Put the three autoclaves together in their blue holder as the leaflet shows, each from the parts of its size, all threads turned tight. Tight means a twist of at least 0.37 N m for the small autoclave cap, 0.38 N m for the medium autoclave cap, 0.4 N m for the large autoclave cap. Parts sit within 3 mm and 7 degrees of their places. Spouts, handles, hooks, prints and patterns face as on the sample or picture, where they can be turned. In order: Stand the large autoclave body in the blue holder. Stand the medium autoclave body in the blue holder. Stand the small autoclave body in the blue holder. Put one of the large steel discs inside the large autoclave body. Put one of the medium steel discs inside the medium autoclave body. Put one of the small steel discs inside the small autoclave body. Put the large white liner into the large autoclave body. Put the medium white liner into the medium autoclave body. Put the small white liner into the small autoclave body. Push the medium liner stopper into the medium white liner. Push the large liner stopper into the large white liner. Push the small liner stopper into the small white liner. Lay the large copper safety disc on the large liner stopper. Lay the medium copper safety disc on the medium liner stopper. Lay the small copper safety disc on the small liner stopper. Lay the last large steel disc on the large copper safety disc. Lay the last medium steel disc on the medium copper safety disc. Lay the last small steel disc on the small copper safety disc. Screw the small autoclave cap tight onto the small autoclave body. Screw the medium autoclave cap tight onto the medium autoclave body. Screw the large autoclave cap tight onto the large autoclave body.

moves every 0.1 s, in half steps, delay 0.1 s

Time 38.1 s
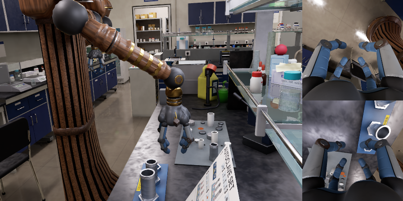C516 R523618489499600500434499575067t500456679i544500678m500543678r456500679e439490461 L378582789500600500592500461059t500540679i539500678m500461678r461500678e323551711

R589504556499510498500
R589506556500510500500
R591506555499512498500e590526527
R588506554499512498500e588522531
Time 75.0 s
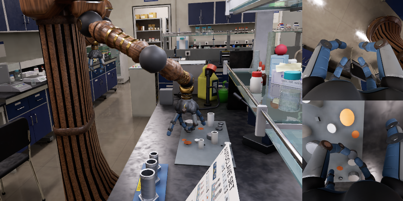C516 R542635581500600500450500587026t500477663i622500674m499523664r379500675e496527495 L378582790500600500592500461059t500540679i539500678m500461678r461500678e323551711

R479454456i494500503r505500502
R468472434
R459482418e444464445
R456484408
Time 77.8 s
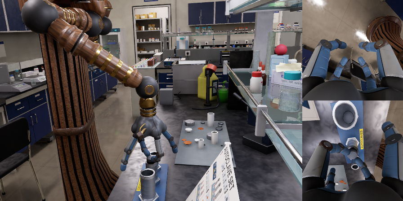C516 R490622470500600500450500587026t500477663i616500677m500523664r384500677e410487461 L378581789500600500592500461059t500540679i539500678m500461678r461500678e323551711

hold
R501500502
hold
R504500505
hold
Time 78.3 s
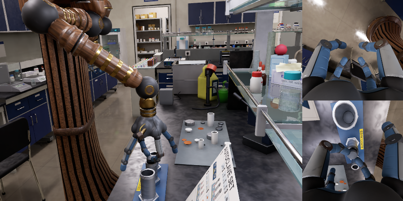C516 R491622470500600500450500587026t500477663i616500677m500523664r384500677e410487461 L377581789500600500592500461059t500540679i539500678m500461678r461500678e323551711

hold
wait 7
R501496504
hold
R501498502
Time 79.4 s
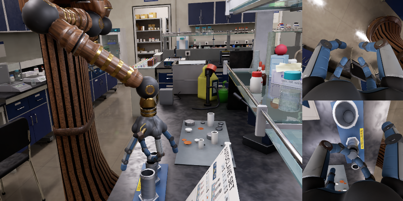C516 R491622471500600500450500587026t500477663i616500677m500523664r384500677e410487461 L377581789500600500592500461059t500540679i539500678m500461678r461500678e323551711

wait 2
R501500502
R500504500500498500500
R498506501
R500508503
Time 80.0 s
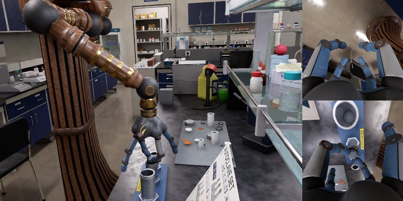C516 R491623470500600500449500586026t500477663i616500677m500523664r384500677e410488461 L377581789500600500592500461059t500540679i539500678m500461678r461500678e323551711

R502510503
R502510503
R501506502m503479485
hold
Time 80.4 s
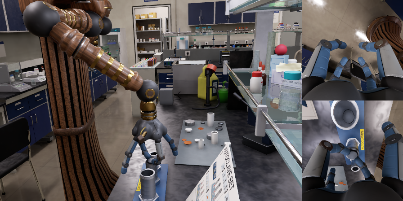C516 R491625470500600500449500586026t500477663i616500677m500523664r384500677e411490461 L377581789500600500592500461059t500540679i539500678m500461678r461500678e323551711

hold
hold
hold
R500498503
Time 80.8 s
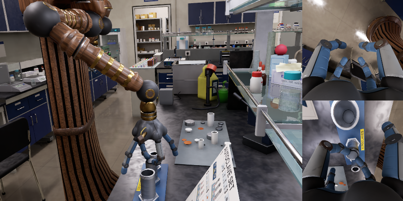C516 R491625471500600500449500586026t500477663i616500677m502523664r384500677e411490461 L377581789500600500592500461059t500540679i539500678m500461678r461500678e323551711

hold
hold
Rm500479485
hold
hold
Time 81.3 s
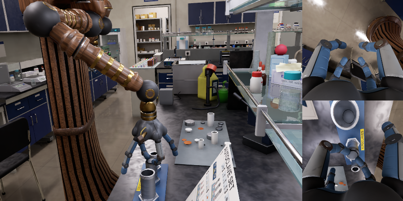C516 R491625471500600500449500586026t500477663i616500677m502523664r384500677e411490461 L377581789500600500592500461059t500540679i539500678m500461678r461500678e323551711

Rt500507495m500489493
Rt500499500m501500500
R500498503500498500500m500501500
Rt500498500m500502500
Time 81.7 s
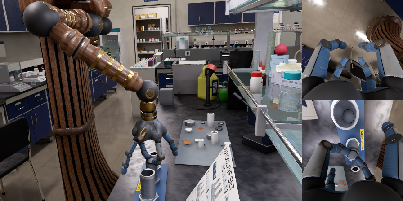C516 R491625471500600500449500586026t500476663i616500677m502523664r384500677e411490461 L377581789500600500592500461059t500540679i539500678m500461678r461500678e323551711

R501500502500498500500t500496500i507500497m500505500r493500497
R501496502t500497500i517500491m499504500r482500490
R502484503500498500500i517500490m499503499r481500489
R502470506i517500488m499501499r484500490
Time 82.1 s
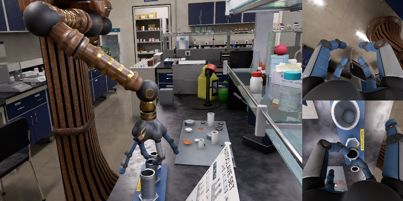C516 R491624471500600500448500585034t500473663i630500670m501527664r369500669e410489461 L377581789500600500592500461059t500540679i539500678m500461678r461500678e323551711

R509462518500502500500t500501499i512500491r488500491
R516460535500506500500i510500492r492500493
R530474557498508501500i506500495m499500500r494500495e533488498
R542490576500510500500i504500496e552502496
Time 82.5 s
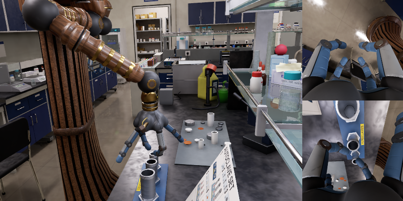C516 R494616478500600500451500587033t500474663i643500660m500527663r356500659e413484461 L377582789500600500592500461059t500540679i539500678m500461678r461500678e323551711

R548500589500512500500
R550502595500512500500
R550504597500512500500i501500499
R549504596500512500500
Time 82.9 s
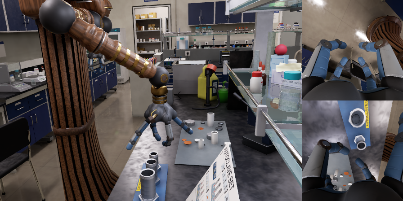C516 R505617498500600500459501591033t500474663i645500658m500527663r354500658e427490460 L378581789500600500592500461059t500540679i539500678m500461678r461500678e323551711

R550504597500512500500r500500499
R550506595500510500500e583534511
R550506595502510499500r498500498
R549504596502512499500
